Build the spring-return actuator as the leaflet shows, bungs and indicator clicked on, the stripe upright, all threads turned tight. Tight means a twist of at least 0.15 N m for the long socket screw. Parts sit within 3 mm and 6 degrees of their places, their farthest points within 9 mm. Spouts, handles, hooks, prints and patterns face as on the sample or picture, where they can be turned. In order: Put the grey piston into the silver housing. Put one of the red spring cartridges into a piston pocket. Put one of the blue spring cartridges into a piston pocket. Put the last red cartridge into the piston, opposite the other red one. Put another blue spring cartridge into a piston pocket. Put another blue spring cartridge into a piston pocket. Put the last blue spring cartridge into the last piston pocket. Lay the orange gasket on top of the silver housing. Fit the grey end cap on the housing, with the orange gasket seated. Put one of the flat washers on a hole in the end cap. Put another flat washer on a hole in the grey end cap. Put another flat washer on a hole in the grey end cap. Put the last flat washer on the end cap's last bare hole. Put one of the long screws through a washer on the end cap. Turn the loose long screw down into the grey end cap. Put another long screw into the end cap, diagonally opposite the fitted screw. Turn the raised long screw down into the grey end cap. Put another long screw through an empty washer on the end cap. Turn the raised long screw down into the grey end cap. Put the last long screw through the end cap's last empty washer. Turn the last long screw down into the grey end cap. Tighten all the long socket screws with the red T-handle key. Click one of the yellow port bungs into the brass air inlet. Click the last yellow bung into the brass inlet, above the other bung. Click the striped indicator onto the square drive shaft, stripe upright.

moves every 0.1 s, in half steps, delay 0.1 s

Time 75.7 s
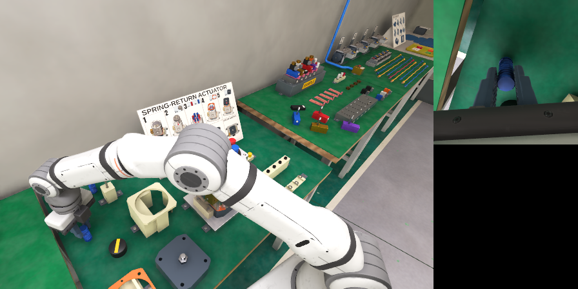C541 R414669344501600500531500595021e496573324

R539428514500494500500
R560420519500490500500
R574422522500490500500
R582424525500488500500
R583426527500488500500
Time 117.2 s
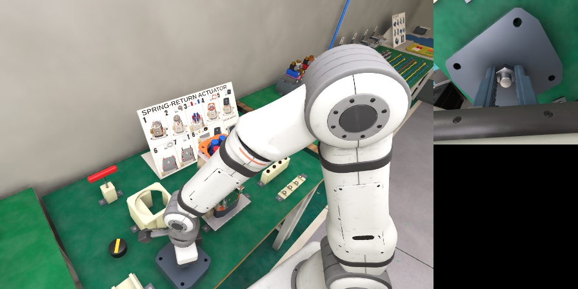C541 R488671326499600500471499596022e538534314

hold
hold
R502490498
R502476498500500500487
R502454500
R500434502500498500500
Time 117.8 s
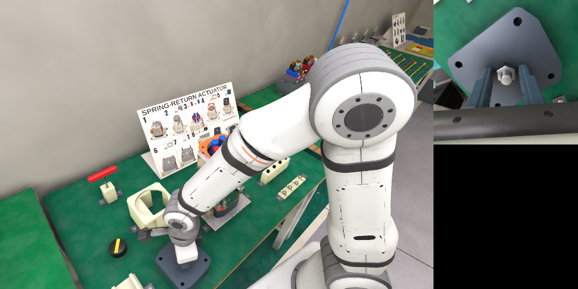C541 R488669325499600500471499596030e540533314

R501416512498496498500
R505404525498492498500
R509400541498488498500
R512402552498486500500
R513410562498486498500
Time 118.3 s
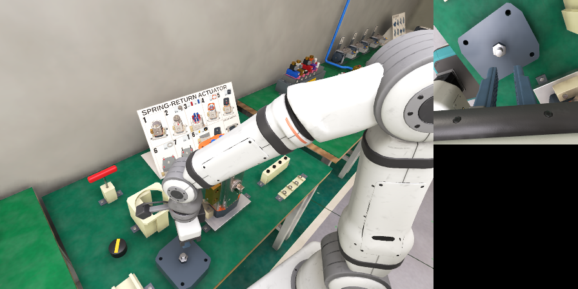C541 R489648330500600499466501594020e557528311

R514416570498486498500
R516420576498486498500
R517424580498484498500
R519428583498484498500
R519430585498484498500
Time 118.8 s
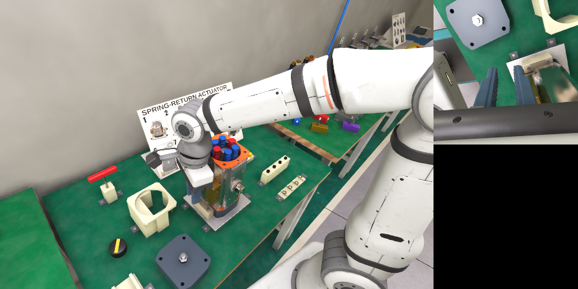C541 R493628346501600497456503590020e567526311

R518432589498484498500
R518436589498484498500
R520440593498486498500
R522444593498486498500
R521456597498486498500
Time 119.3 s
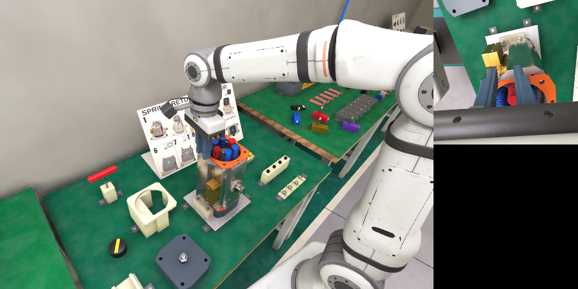C541 R499609370503600495443506582020e566527316

R519474597500486498500
R517504582500490498500
R512532558500492500500
R507542531500494500500
R503536512500496500500
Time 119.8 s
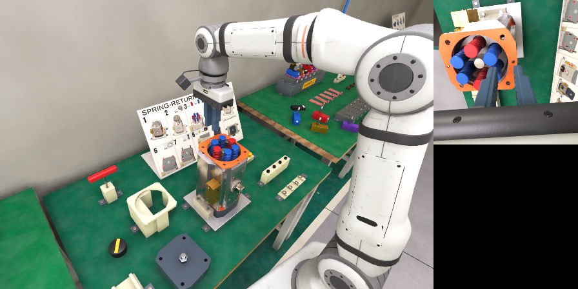C541 R503605392505600494435507575020e561529326

R502520502
hold
hold
hold
R498508500
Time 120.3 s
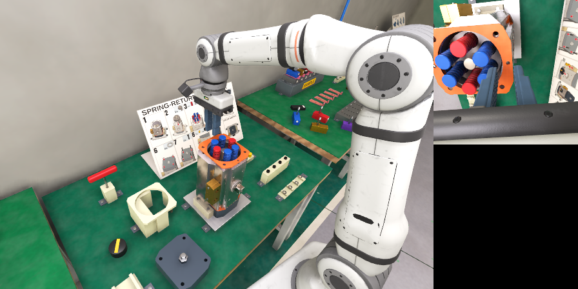C541 R504610393505600494433508574020e560530328

R498518500
R498530498
R500536498
R500532498
R500522500
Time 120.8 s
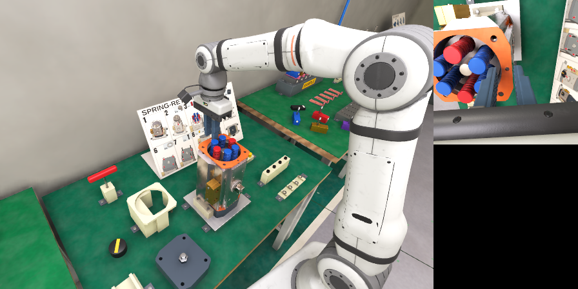C541 R504616393505600494433507574020e559530329

R500510500
R500504500
hold
R500500500500500500489
hold
hold
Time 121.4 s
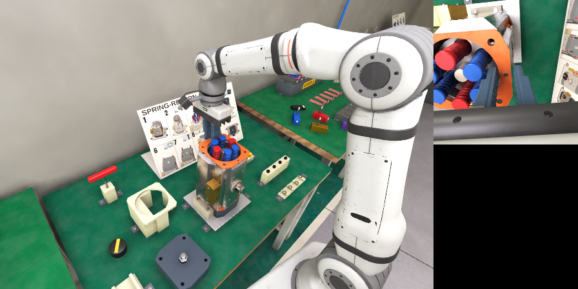C541 R503619393505600494433507574020e558531330

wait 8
R500498500
hold
R500498500
R500498500
hold
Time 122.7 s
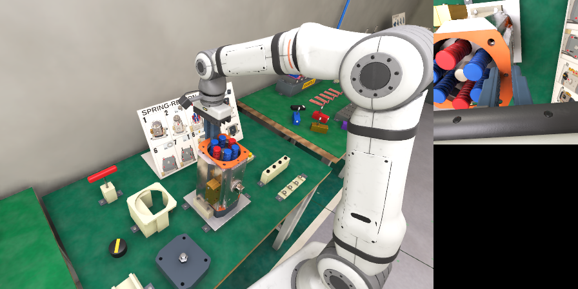C541 R504619393505600494433507574014e558531330

hold
R500500498
R502500496
hold
hold
hold
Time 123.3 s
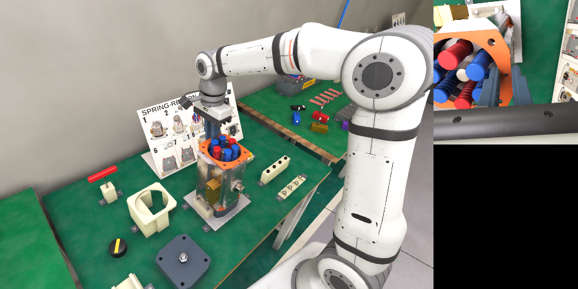C541 R504619393505600494433507574014e558530329

R500504500
R500508500
R500510500
R498510500
hold
hold
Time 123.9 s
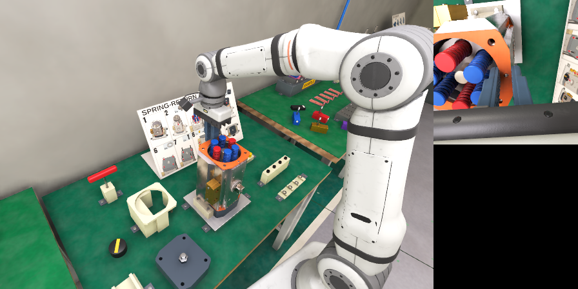C541 R504620393505600494433507574014e558531330

R500504500
R500502500500500500510
R500502500500500500504
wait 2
R498500500
R498492502
R498478502
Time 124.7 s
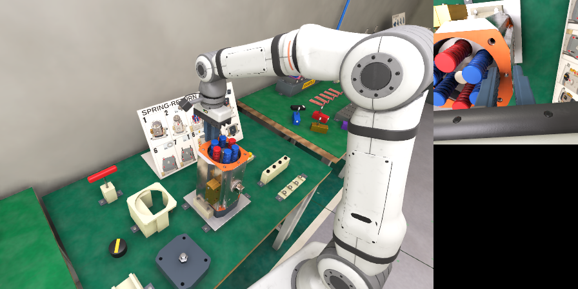C541 R504620393505600495433507574018e558531330

R500462502
R498454502
R498458502
R498470502
R500484500
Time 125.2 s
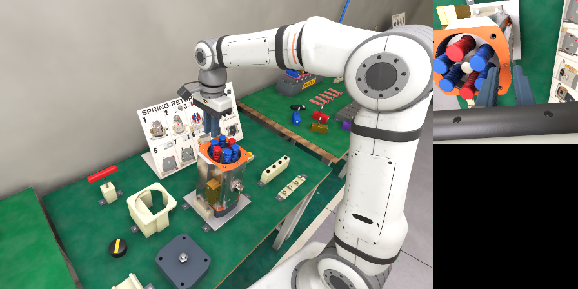C541 R503612393505600495433507574018e559530328

hold
hold
hold
R500488500
R498474496500502500500
R494460479500506500500
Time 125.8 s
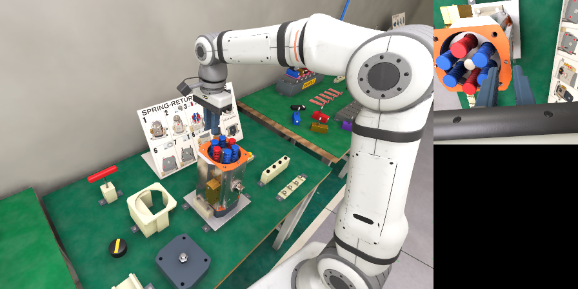C541 R503609393505600494433507574018e559530328

R491458457502508500524
R486482430502510500500
R482512411502512500500
R480540405502514502500
R480552407502514502500
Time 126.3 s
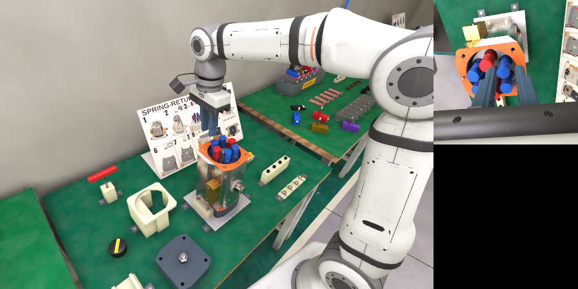C541 R500604381504600496439506579028e563528320

R482558409502516502500
R481562413502516502500
R483566416502516502500
R483568418502516502500
R481570419502518500500
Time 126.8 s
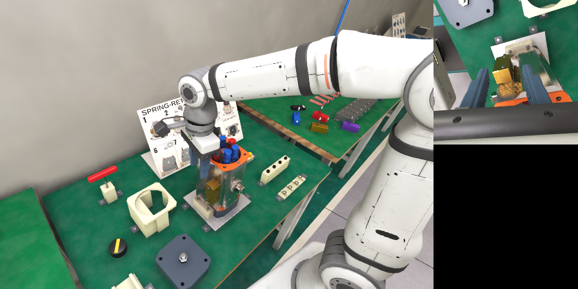C541 R495619358502600497450503587042e567526313

R483572422500516500500
R483574422500516502500
R484576424502516502500
R486578428502514502500
R487580436502512502500
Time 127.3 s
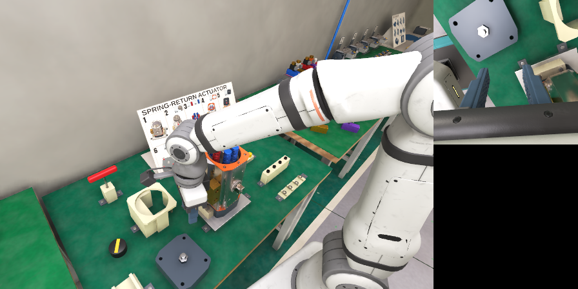C541 R491637338501600499464501593042e562527311

R489576451500512502500
R492566465500510502500
R496550479
R499532490500502500500
R498516498
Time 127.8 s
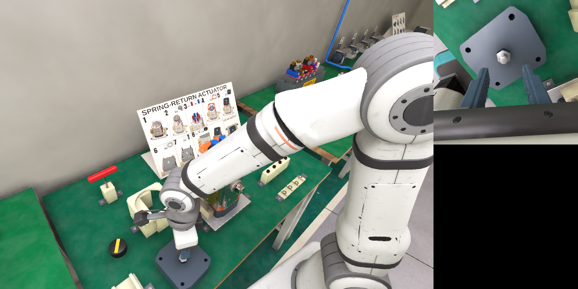C541 R488655326500600500472500596042e551530311

hold
R500500500
hold
R500502500
R500514500
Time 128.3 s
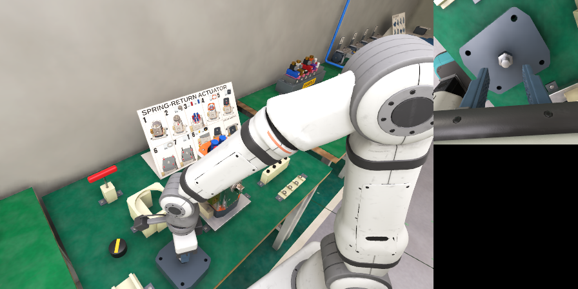C541 R488658326500600500472500596042e549530312

R502530500
R502546500500498500500
R502552500
R500546500
R500534500
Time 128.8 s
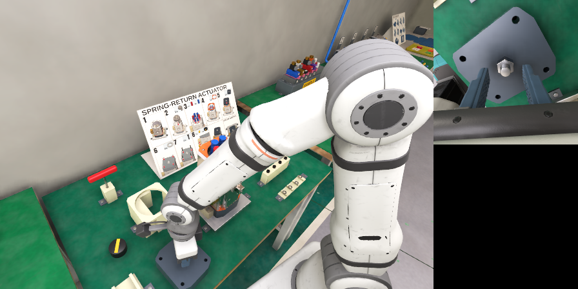C541 R488666326500600500471500596042e542533313

R500520500
hold
hold
R500498500500500502460
R500500500500500500460
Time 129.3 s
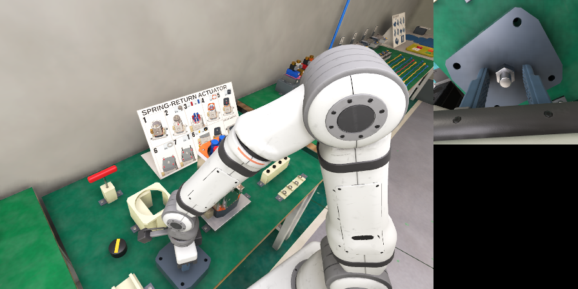C541 R488671326500600500471500596042e538534314

R500500500500500500460
hold
hold
hold
R500496500
R500484500
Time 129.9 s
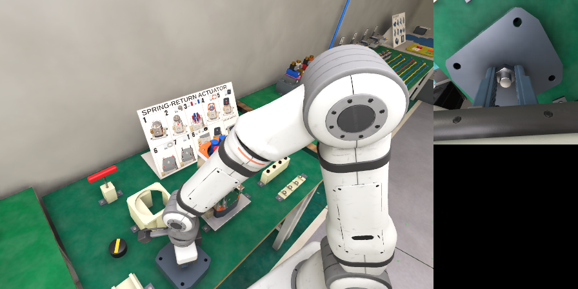C541 R488671326500600500471500596022e538534314

R500466500
R500434502
R500404502
R502384504500502502500
R503380506
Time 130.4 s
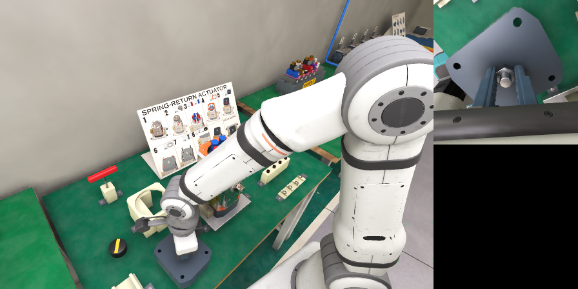C541 R488657326500600500471500596022e547531312

R505380513500502500500
R504382515502502500500
R508382521502504500500
R511382525
R514386534
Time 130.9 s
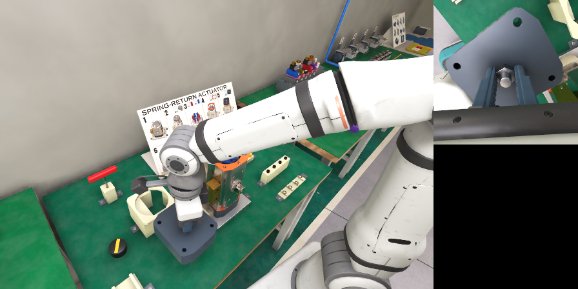C541 R490628330500600500474500597022e568526308

R516390540500502502500
R520396553
R525402563500504500500
R532414574
R537428585
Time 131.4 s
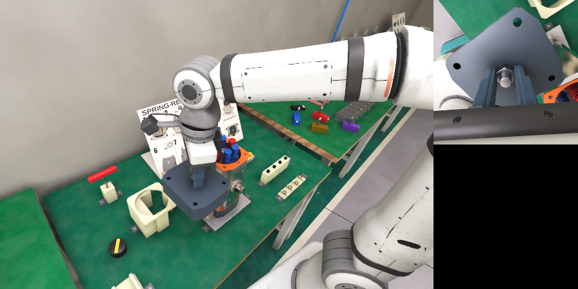C541 R496602342500600500476500597022e578525305

R542446595502502500500
R543464601502504500500
R545482606
R545494604500502500500
R540506595500502500500
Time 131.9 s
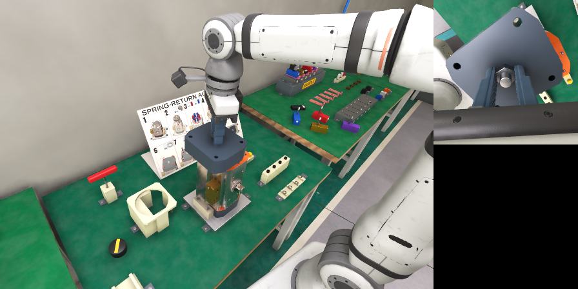C541 R506593367500600500478500598022e578525306

R533510580
R524510557
R516504536
R508500517
hold
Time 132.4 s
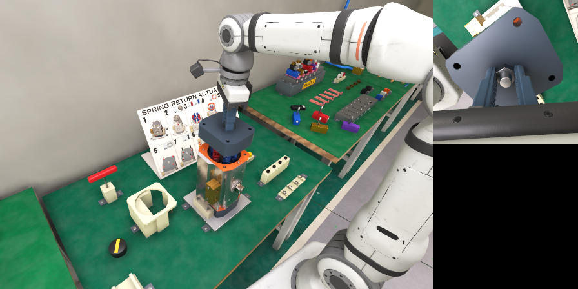C541 R513596382500600500479500598022e574526312

hold
hold
R502506500
R502518500
R502522498
R502518498
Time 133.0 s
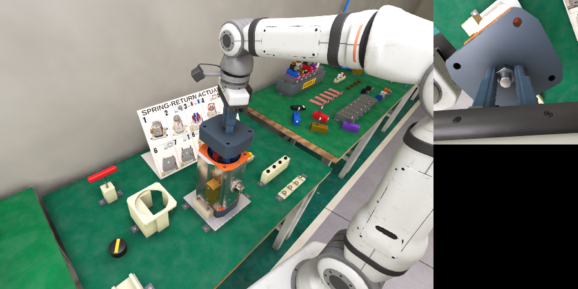C541 R514599383500600500479500598022e573526312

R502516498
R502516500
R500516500
R500514500
R500516498
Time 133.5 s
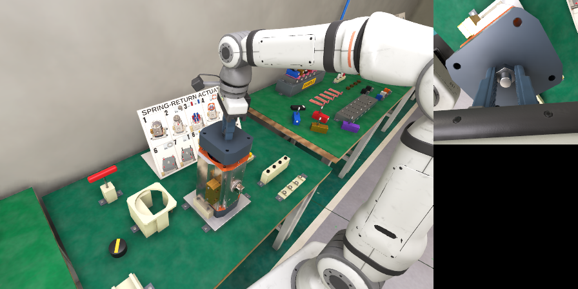C541 R514605383500600500479500598022e573526313

R502516498
R500514500
R500510500
R502506500
hold
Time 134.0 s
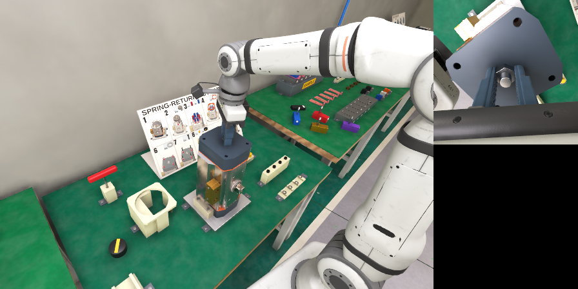C541 R514609382500600500479500598022e572526314

hold
R500494500
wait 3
R500500500500500500510
R500500500500500500509
hold
hold
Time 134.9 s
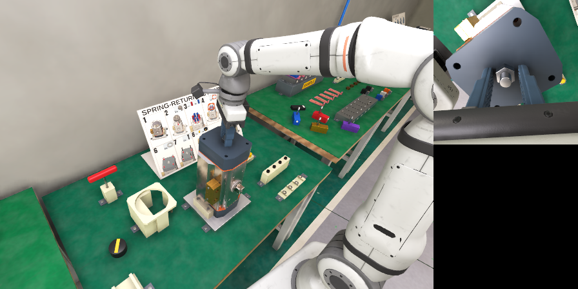C541 R514609382500600500479500598032e572526314

R502496500
R502486500
R502470500500500500495
R504448498500502500500
R520440502500508500500
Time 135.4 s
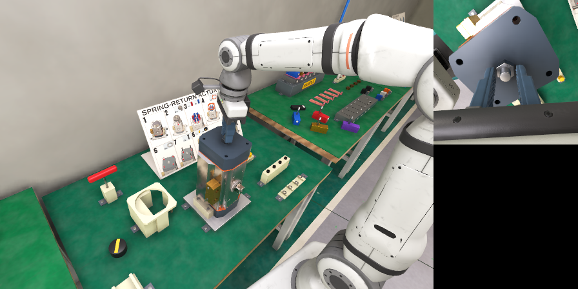C541 R514605382500600500479500598026e572526313

R549454508500514500500
R577480515500520500500
R595508517500524500500
R603526517500526500500
R603538517500528500500
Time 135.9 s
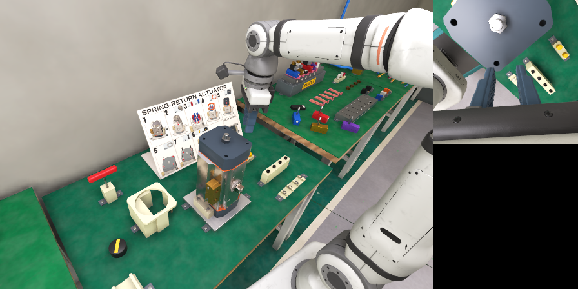C541 R530599385499600500494500600026e578525308

R601544517500530498500
R598550519500532498500
R595556517500534498500
R589566516500534498500
R579576515500534498500
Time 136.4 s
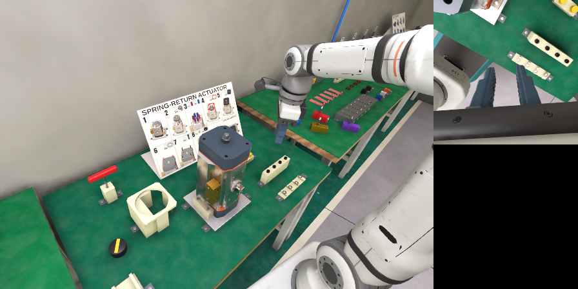C541 R555611389499600500522500598026e580525304

R571586514500534498500
R563592513502534498500
R553598510502532500500
R544602507500532500500
R534604506500532498500
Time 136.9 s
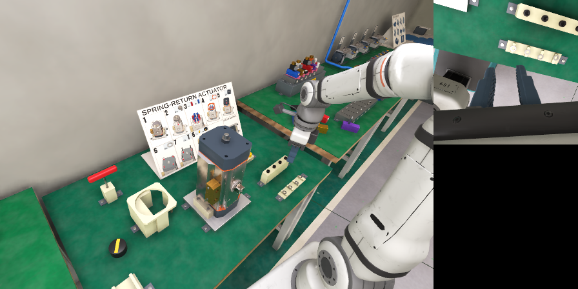C541 R572634393499600501549500587026e579525312

R526606505500530498500
R520606504500528500500
R516602504500526500500
R510590501500522500500
R504572500502516498500
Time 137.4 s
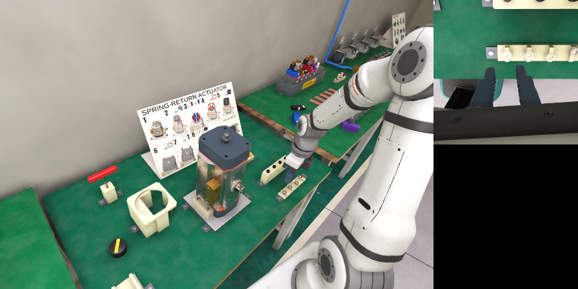C541 R577661394500600500569500572026e579529333

R500550500502510500500
R500530500
R500512500500502500500
hold
hold
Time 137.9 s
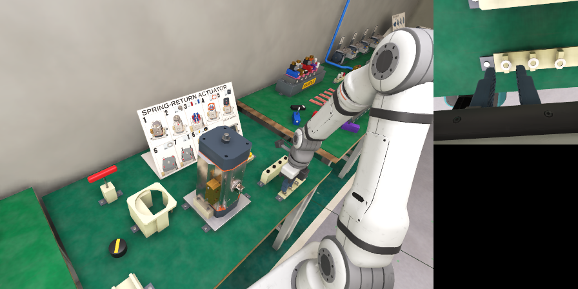C541 R578671394500600500574500567026e578533344

hold
R502508500
R502516500
R502528500
R500532500
R500528500
